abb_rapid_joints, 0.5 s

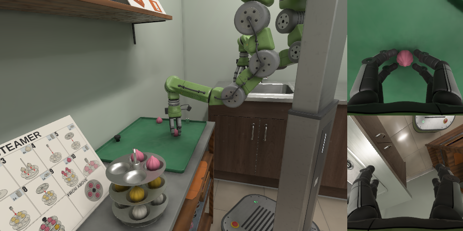R joints 24 -33 92 59 107 163 -7, 410 -343 211, 0 0 -100, 0 100 0, 126, tips 18 -74 147, 18 74 147, -18 74 147, -18 -74 147. L joints 17 -19 46 74 135 127 81, 426 301 30, 0 0 -100, -80 61 0, 34, tips 18 25 147, 18 -24 147, -18 -25 147, -18 25 147. Torso joints 763. Base. Camera -342 1002 490, 70 -63 -33, -68 -73 -5
T_ROB_R: MoveAbsJ [23.9,-32.6,91.9,58.6,106.7,163.0,-7.2], vmax, fine, tool0;
T_ROB_R: g_MoveTo 126.1;
T_ROB_R: Set_thumb [18.4,-73.9,146.7];
T_ROB_R: Set_index [18.4,73.7,146.7];
T_ROB_R: Set_middle [-18.4,73.7,146.7];
T_ROB_R: Set_ring [-18.4,-73.7,146.7];
T_ROB_L: MoveAbsJ [16.6,-19.0,46.0,74.4,135.1,126.6,81.2], vmax, fine, tool0;
T_ROB_L: g_MoveTo 33.5;
T_ROB_L: Set_thumb [18.4,25.1,146.8];
T_ROB_L: Set_index [18.4,-24.4,147.1];
T_ROB_L: Set_middle [-18.4,-25.2,146.5];
T_ROB_L: Set_ring [-18.4,25.3,146.8];
Set_torso [763.3];
Set_base [0.0,0.0,0.0];

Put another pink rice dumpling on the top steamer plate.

T_ROB_R: Set_index [18.4,73.6,146.7];
T_ROB_R: Set_middle [-18.4,73.6,146.7];
T_ROB_R: Set_ring [-18.4,-73.6,146.7];
T_ROB_L: g_MoveTo 2.2;
T_ROB_L: Set_thumb [18.4,16.8,147.0];
T_ROB_L: Set_index [18.4,-15.3,147.1];
T_ROB_L: Set_middle [-18.4,-18.4,146.8];
T_ROB_L: Set_ring [-18.4,17.2,147.1];
